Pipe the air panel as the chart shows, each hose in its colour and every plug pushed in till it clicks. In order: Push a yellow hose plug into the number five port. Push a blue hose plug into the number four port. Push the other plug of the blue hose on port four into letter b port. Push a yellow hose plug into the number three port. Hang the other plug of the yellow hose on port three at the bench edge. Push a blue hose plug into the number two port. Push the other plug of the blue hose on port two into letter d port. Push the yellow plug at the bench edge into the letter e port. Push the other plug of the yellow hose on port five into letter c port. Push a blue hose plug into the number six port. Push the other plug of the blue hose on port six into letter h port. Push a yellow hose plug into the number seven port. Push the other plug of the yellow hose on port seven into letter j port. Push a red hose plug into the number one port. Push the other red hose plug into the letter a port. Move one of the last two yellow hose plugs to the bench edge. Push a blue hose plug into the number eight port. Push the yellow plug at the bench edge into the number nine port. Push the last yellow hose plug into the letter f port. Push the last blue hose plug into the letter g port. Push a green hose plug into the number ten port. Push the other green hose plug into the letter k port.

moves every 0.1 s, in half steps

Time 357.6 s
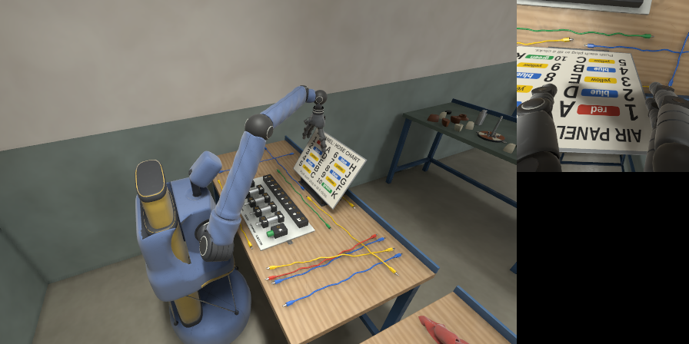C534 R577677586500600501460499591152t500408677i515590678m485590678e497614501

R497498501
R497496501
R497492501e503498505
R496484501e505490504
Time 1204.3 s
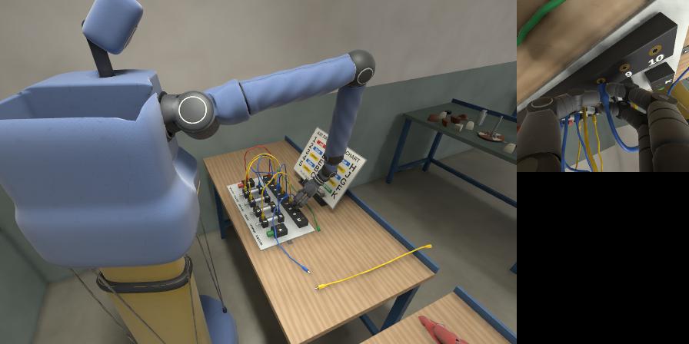C534 R542729512436577495479476405002t500485659i515513661m485506658e581551483

R495510496
hold
hold
hold
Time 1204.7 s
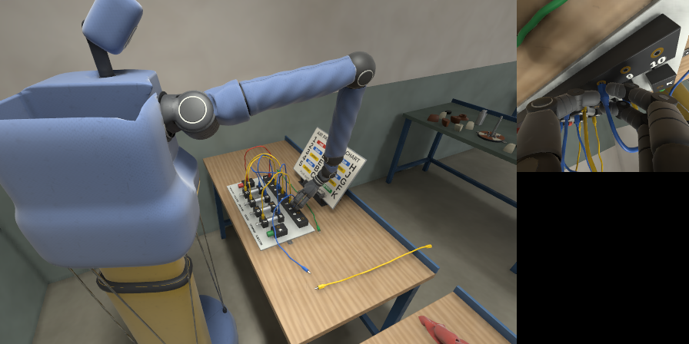C534 R542730512436577495479476405002t500485659i515513662m485505658e581553483

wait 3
R497500497t500510494i500488494m500498498
R498498499t500504496i500495496m500504500
Rt500498499i500502498m500511502
R498496499500500500500t500495500i500505499m500512503e500506506
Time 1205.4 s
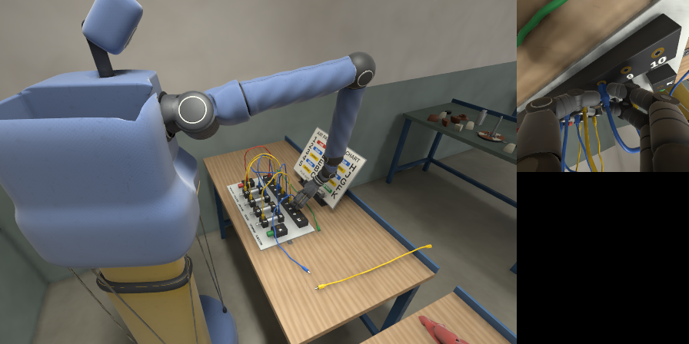C534 R542731512436577495479476405007t500484658i515515660m485512659e581553483

R494490498495498491500t500494501i500505499m500511502e491488522
R491482496489494485500m500505501e483476543
R488478497484494481500t500499500i500501500e478468549
R488478497484494481500
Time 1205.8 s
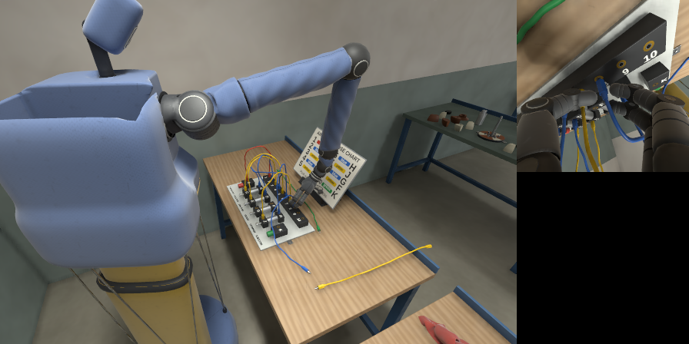C534 R540728512445582487479471407017t500480659i515519660m485519660e578547490

R491488494490496487500
R496492498
hold
hold
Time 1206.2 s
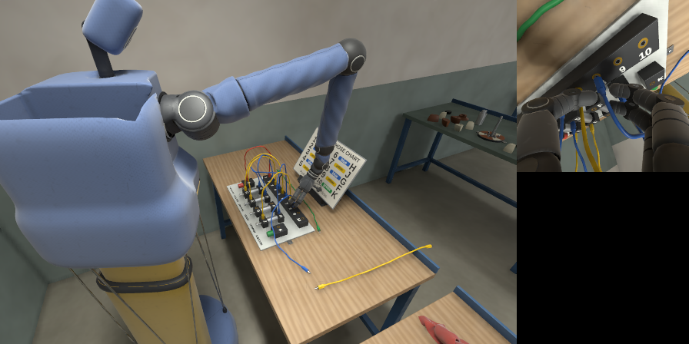C534 R540727511448584483479469407016t500480658i515519660m485519660e576544494

Rt500505500i500496500m500496500
Ri500495500m500495500
Rt500505500i500495500m500495500
Rt500498500i500495500m500495500
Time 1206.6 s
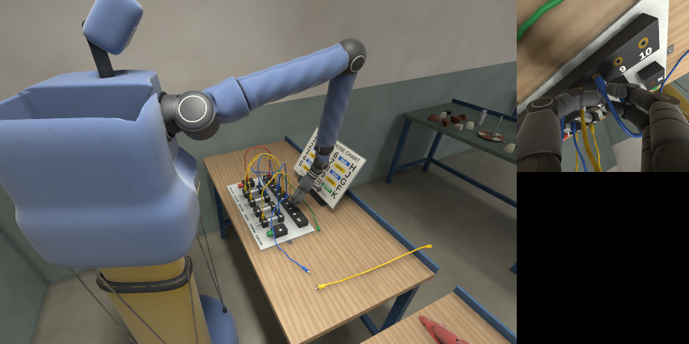C534 R540727512448584483479469407007t500485659i515514660m485514660e576544494

Rt500497500i500495500m500495500
Ri500501500m500495500
Rt500501500i500499500m500498500
Rt500508496i500494497m500495497
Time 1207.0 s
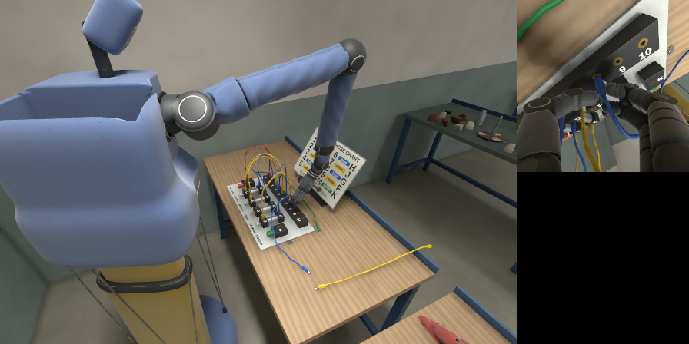C534 R540727511448584483479469407006t500482659i515512660m485509660e576544494

Rt500516491i500487493m500490493
Rt500521486i500481489m500485490
Ri500480488
Rt500521486i500477486m500492496
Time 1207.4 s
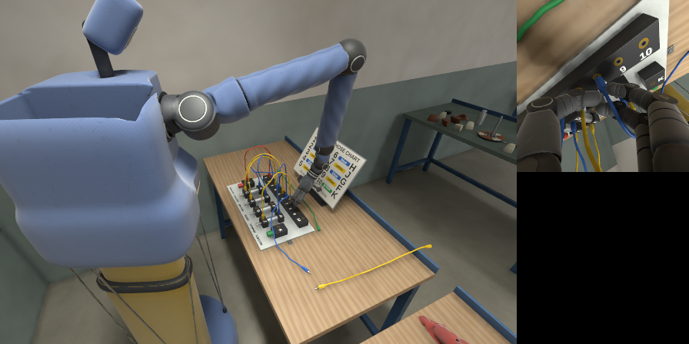C534 R540727512448584483479469407000t500486658i515514662m485499654e576544494

Rm500493497
Rt500521486i500476486
Rt500522485m500492496
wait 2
R498502499i500474485m500492495
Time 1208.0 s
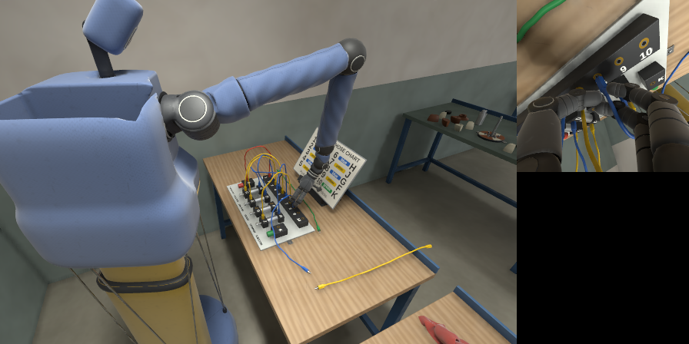C534 R540727512448584483479469407000t500487659i515515663m485498655e576544494

R499508502
R497512501
R498518499
R496524498
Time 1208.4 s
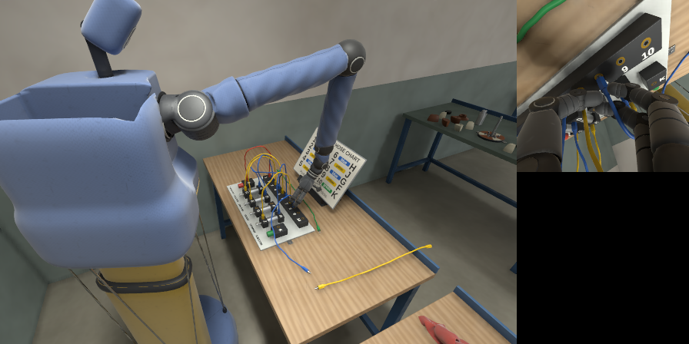C534 R540728512448584483479468407000t500489658i515516663m485498655e576545494

R497528497
hold
hold
hold
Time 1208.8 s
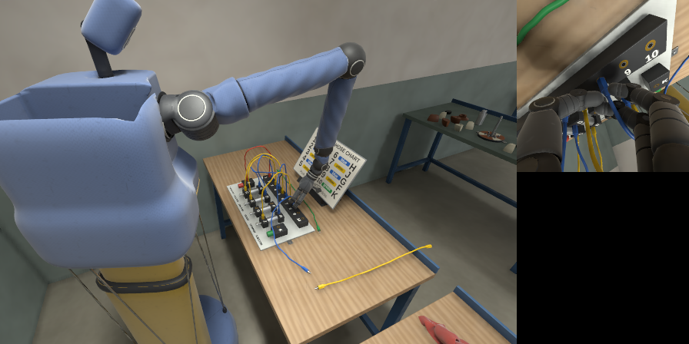C534 R540730513448584483479468408000t500489657i515516661m485498655e576547494

hold
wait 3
R497504497
R498496499
R498492499
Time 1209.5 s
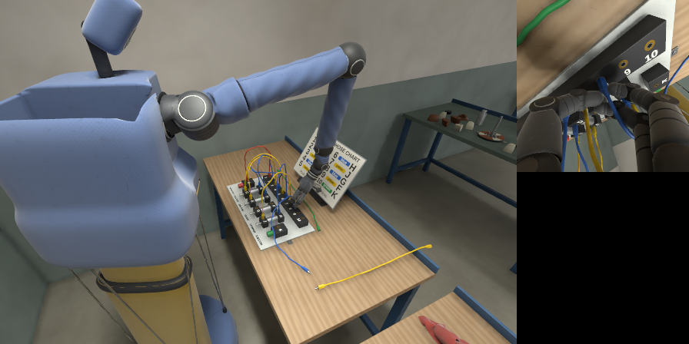C534 R540729513448584483479468408000t500489658i515516662m485498656e576547494

R498492499
R496494498
hold
R494502498
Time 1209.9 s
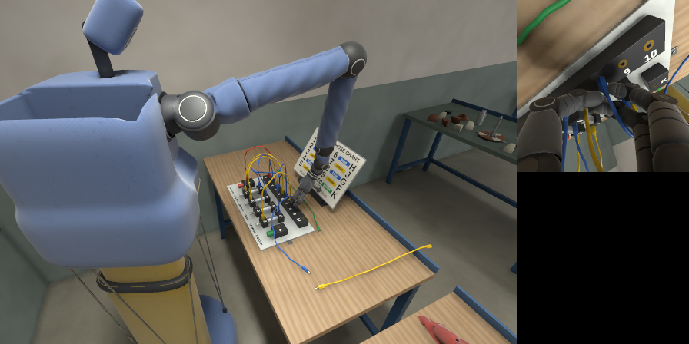C534 R540729513448584483479468407000t500489658i515515663m485498656e576546494

R494508498
R494508498
hold
R496508498
hold
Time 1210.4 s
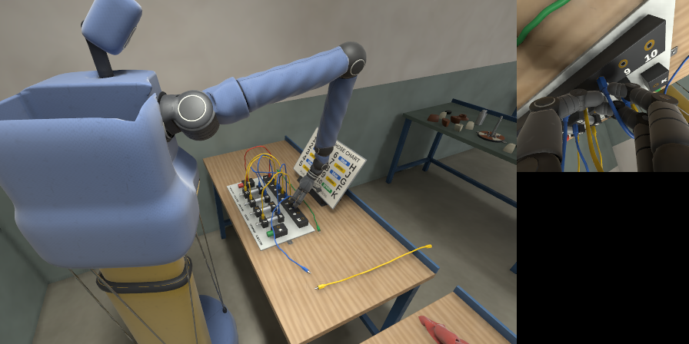C534 R540729513448584483479468408000t500489658i515516663m485498656e576547494

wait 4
Rt500517488i500477487m500495495
Rt500505495i500488492m500507500
Rt500490500i500504497m500520504
Rt500484503i500509498m500525505
R496504498t500483503i500510500m500520504
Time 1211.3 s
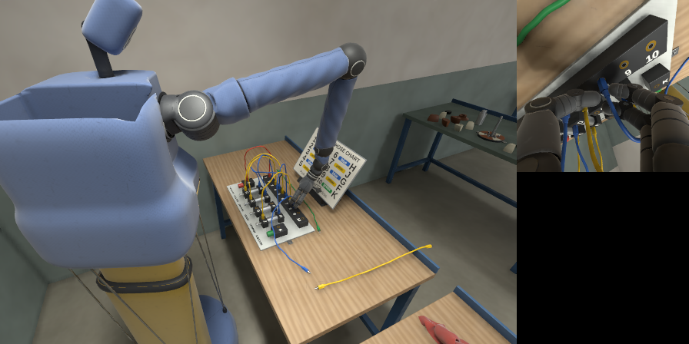C534 R540730513448584483479468408006t500485657i515517660m485509658e577548494

Rt500492501i500509500
Rt500497500i500503500
Rt500499500i500499500
Ri500498500m500501500
hold
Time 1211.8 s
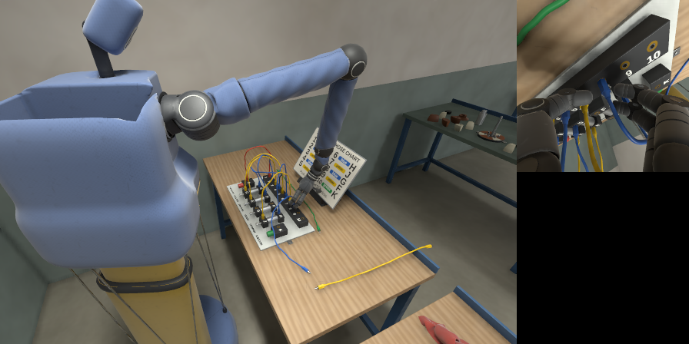C534 R540731513448584483479469407030t500473659i515526660m485524660e577548494

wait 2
Rt500501500
hold
R503490497
R514480493
R525462491
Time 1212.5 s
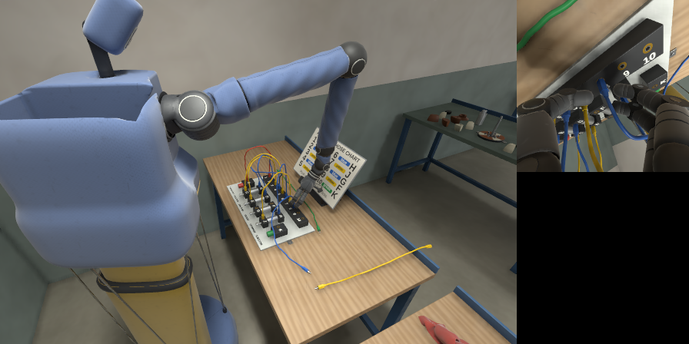C534 R542728512448584483479469407029t500474658i515525660m485525660e576546493

R533444488
R535424488502500496500e479432504
R531404489504500491500e465406505
R522392489505500483500
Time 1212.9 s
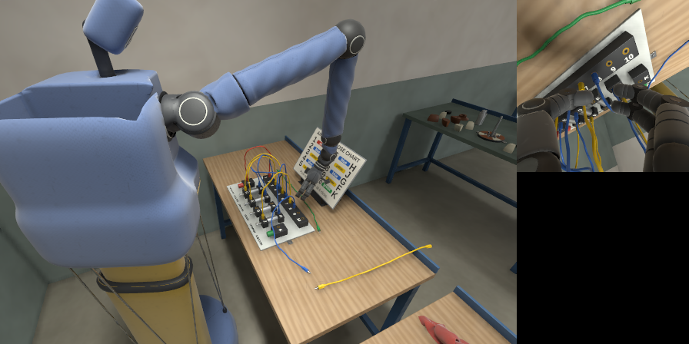C534 R549712511452586485478472407029t500474658i515525660m485525660e571530494

R513390490509500473500
R504392491511500463500
R499394493512498460500e421372498
R495394496512498460500e415380498
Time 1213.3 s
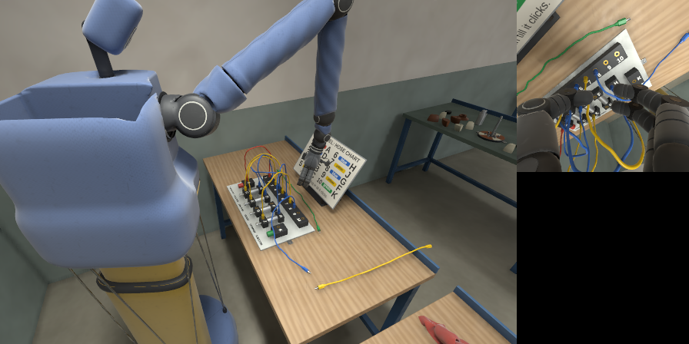C534 R551690509476597493472486405029t500474658i515525660m485525660e556501492

R494394498511500461500e412386492
R493402497512500466500e429406467
R493416497509500473500e461432430
R494434498504500484500e491460410
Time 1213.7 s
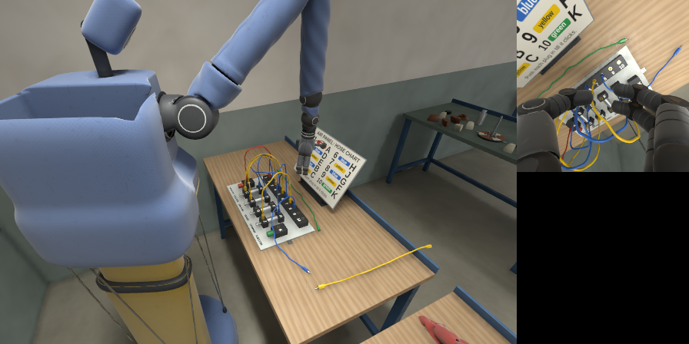C534 R551673509497600500470499405029t500474658i515525660m485525660e541479484

R497450497500500494500e508482417
R498468499e512496444
Re511504479
hold
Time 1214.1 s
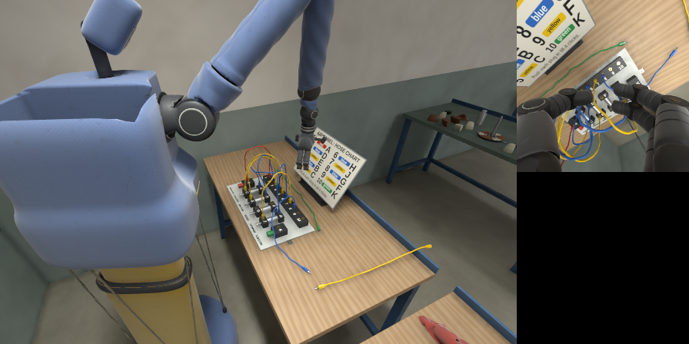C534 R551666509500600500470500405029t500474658i515525660m485525660e541476471

hold
hold
hold
hold
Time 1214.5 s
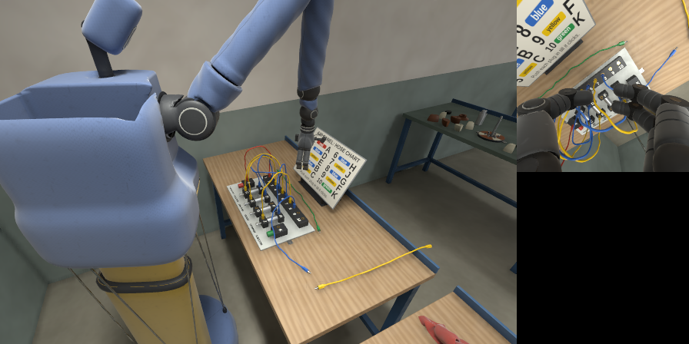C534 R550666509500600500470500405029t500474658i515525660m485525660e541476471

R498496495
R498496495
hold
R496498498
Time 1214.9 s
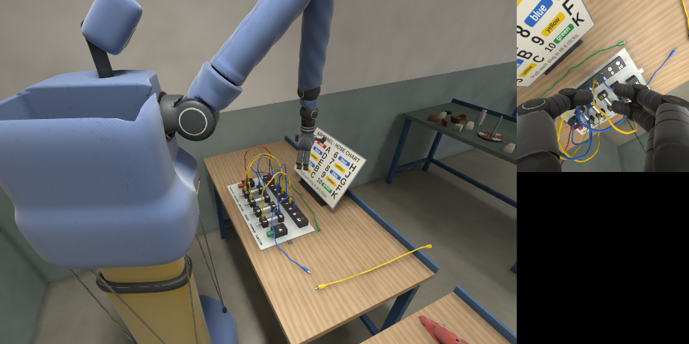C534 R551666509499600500470500405029t500474658i515525660m485525660e541476471

hold
R500498496t500499500i500501500m500501500
R509496482e522512468
R524496467501498498500e532518437
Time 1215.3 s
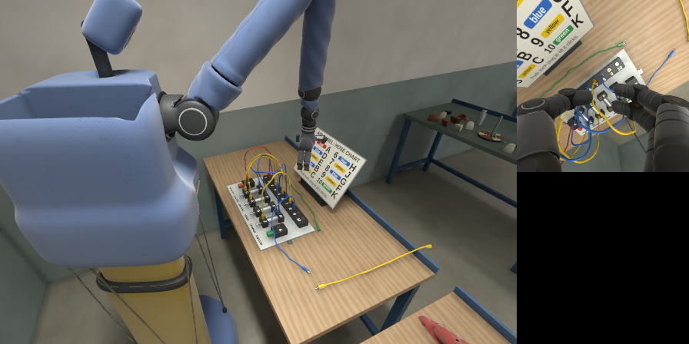C534 R551666508500600500470500405030t500473659i515525660m485526660e542476468

R543498446501496498500e528516436
R560500432500494500500e516508455
R577502421500490500500e512508464
R592506417500488500500e515512467
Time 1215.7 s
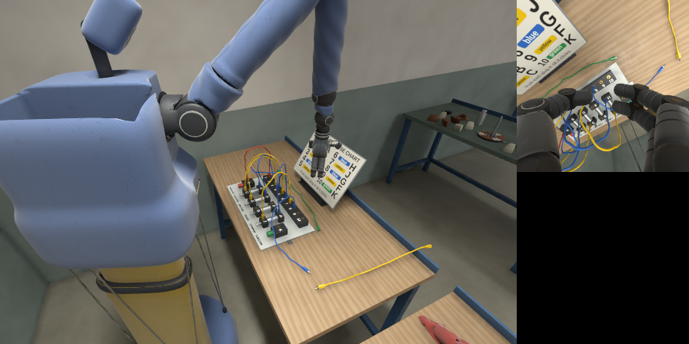C534 R566667493500600501476501403031t500473659i515526660m485526660e545477457

R602512414500486500500
R608516414498484499500
R609520419499482497500
R611522424499482497500
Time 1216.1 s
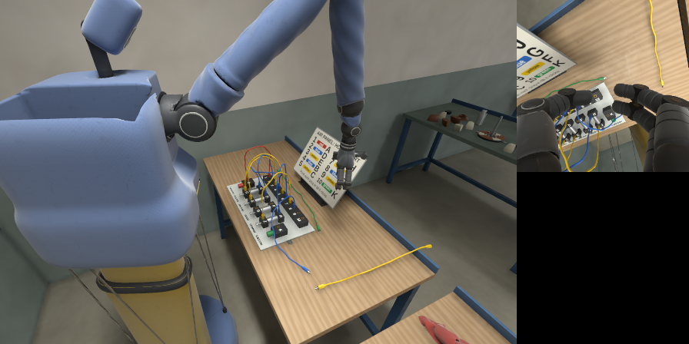C534 R586670478499600501486500401031t500473659i515526660m485526660e550481451

R611526429501482498500
R612530431501480498500
R612534436499480497500
R612538437499480497500
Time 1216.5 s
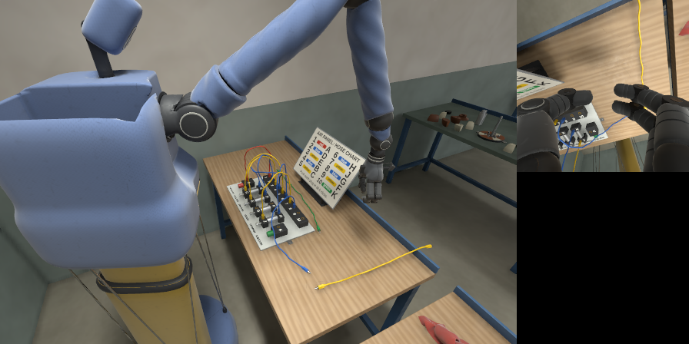C534 R613678463499600500502500400031t500473659i515526660m485526660e558491449

R612542442499480497500
R612544446499480497500
R614548449501480498500
R613552451501480498500
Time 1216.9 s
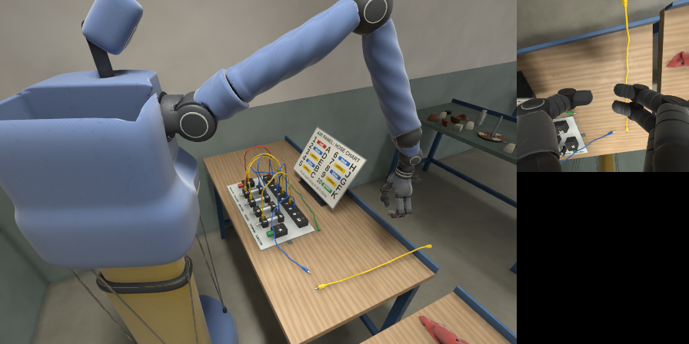C534 R637688452499600500517501401031t500473659i515526660m485526660e569506450

R611556454500480496500
R610560458500482496500
R608566464502482496500
R606572467501484498500
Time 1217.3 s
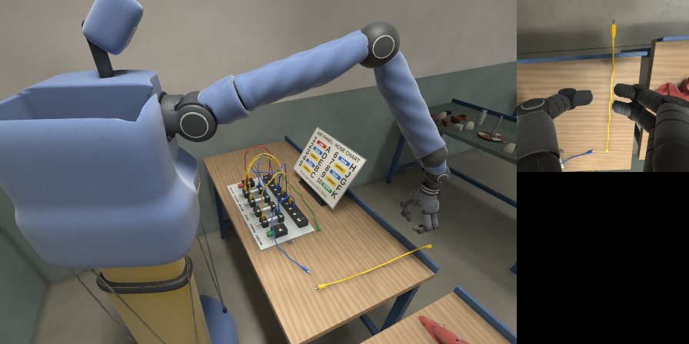C534 R661702443499600501530501405031t500473659i515526660m485526660e579528450

R603580470499486497500
R598586477500488496500
R580582485500490496500
R559570492502492496500
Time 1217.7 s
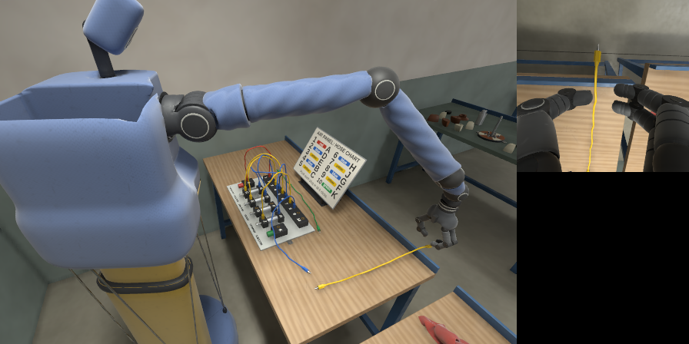C534 R680719439498600500538501408031t500473659i515526660m485526660e586557449

R538552496
R523538501
R510518502500500496500
hold
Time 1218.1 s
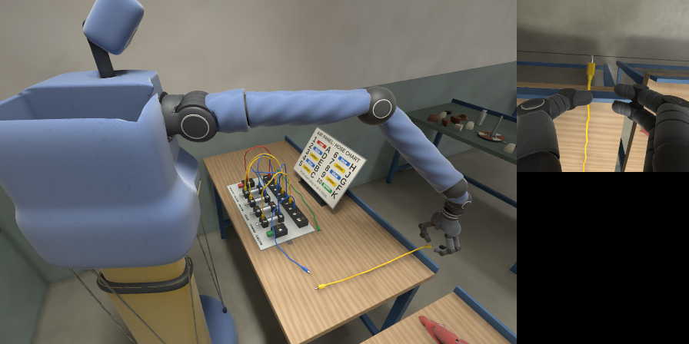C534 R685727438500600500540500408031t500473659i515526660m485526660e588571449

hold
hold
hold
hold
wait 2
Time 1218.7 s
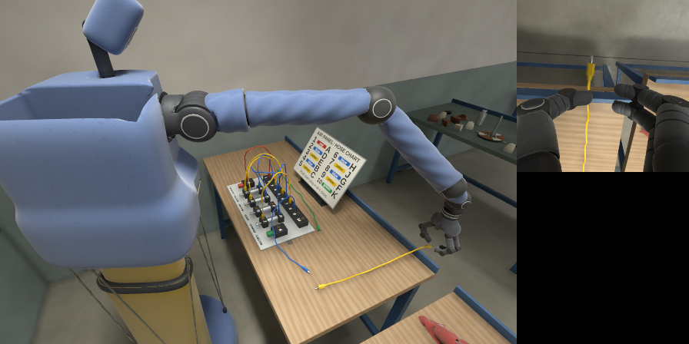C534 R685727438500600500540500408031t500473659i515526660m485526660e588571449

R501496513500500494500
R505496526500502485500
R505498530498502469500
R502500527497502454500
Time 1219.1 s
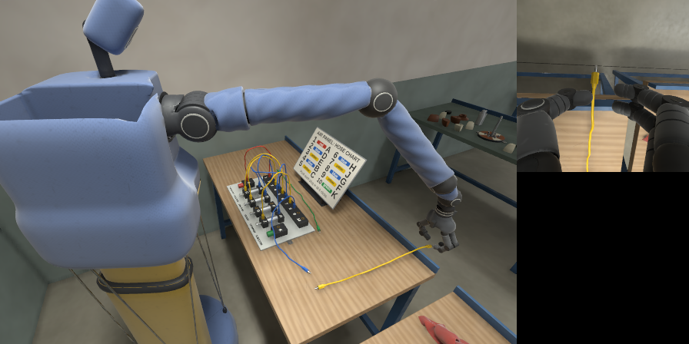C534 R687727443515599500538494408031t500473659i515526660m485526660e587565450

R501502524497502445500
R500504522495502442500
R500508522496502440500
R500514522497502438500
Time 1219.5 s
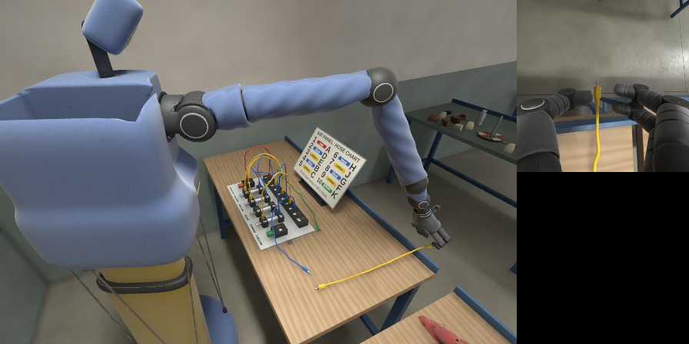C534 R689728448553585497531477408031t500473659i515526660m485526660e586558451

R499522519497502443500
R497530512498500458500
R497530503499500476500
R496518498
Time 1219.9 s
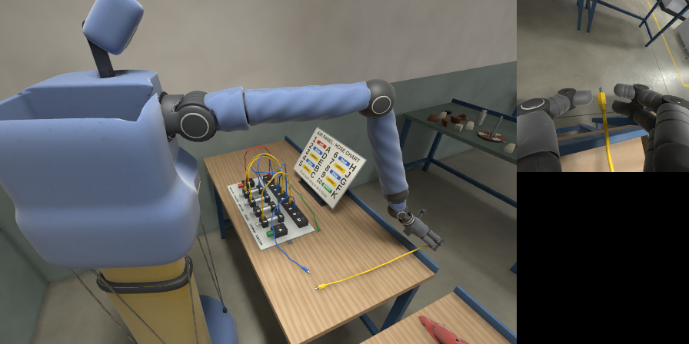C534 R689734450572569495523470408031t500473659i515526660m485526660e587567451

hold
hold
hold
hold
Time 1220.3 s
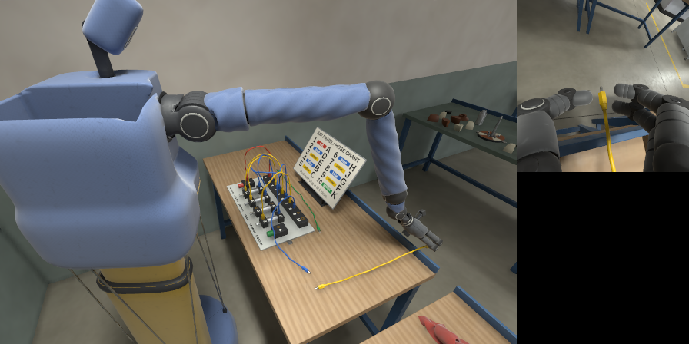C534 R689734450572569495523469408031t500473659i515526660m485526660e588568452

hold
R499498502
hold
R499496502
hold
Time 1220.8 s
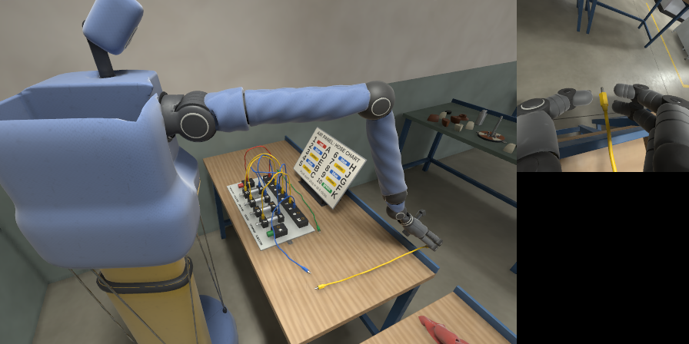C534 R689734450572569495523469408031t500473659i515526660m485526660e588568452

R498496499
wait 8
R496506494499500502500
R497516490498500504500
R496522488498502506500
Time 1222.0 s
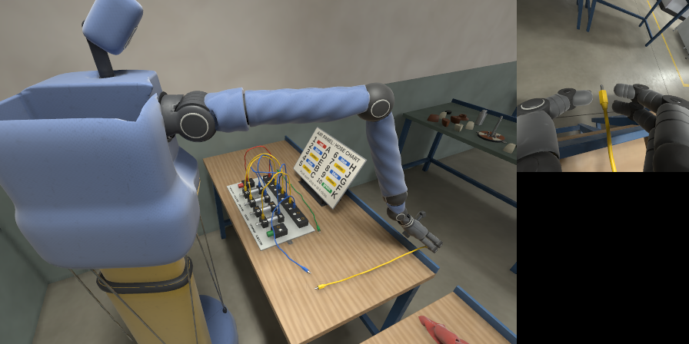C534 R689737449571570495524469408031t500473659i515526660m485526660e588569452

R496520488498502506500
R496516490
R495510491499500502500
R495504496
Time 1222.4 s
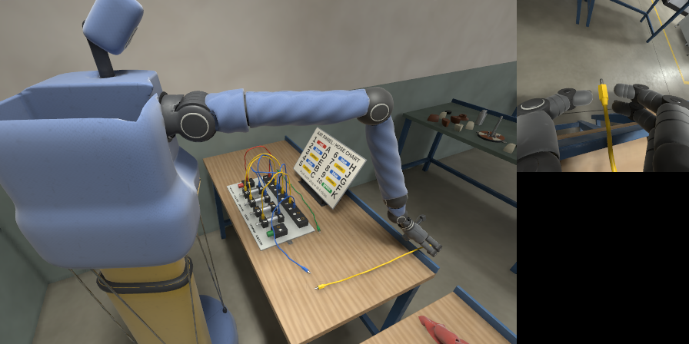C534 R689741447569572494524469408031t500473659i515526660m485526660e588573452

hold
hold
Rt500505500i500495500m500495500
hold
Rt500505500i500495500m500495500
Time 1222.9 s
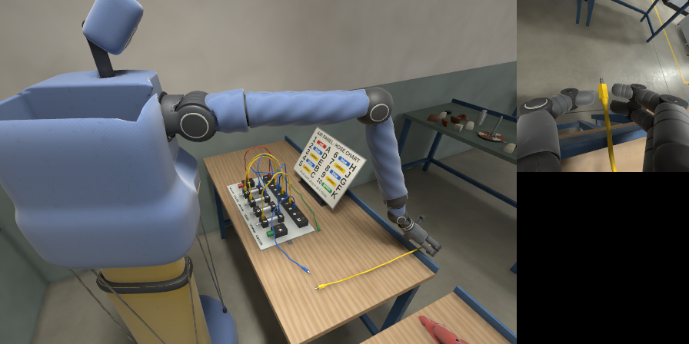C534 R689741447569572494524469408023t500477658i515522660m485522660e588573452

Rt500503500i500495500m500495500
Rt500502500i500495500m500495500
Rt500503500i500495500m500495500
Rt500503500i500495500m500495500
